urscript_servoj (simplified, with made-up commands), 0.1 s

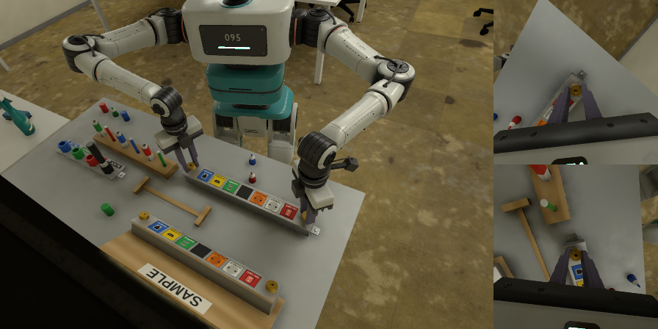R joints 101 32 -107 108 -84 77 -154, 420 -113 68, 0 0 -100, -75 67 0, 26. L joints 86 42 -86 79 -93 91 155, 544 268 72, 0 0 -100, 88 47 0, 25. Torso joints 368. Base. Camera 949 248 771, -61 -20 -77, -20 97 -9
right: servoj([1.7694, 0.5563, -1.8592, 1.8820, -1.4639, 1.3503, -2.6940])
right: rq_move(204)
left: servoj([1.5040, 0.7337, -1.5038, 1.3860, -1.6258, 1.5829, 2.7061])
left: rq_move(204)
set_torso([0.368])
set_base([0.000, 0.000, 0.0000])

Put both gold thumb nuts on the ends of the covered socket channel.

right: servoj([1.7578, 0.5653, -1.8658, 1.8912, -1.4840, 1.3300, -2.6992])
right: rq_move(222)
left: servoj([1.5013, 0.7327, -1.5197, 1.3834, -1.6243, 1.5647, 2.7052])
left: rq_move(221)
set_torso([0.371])
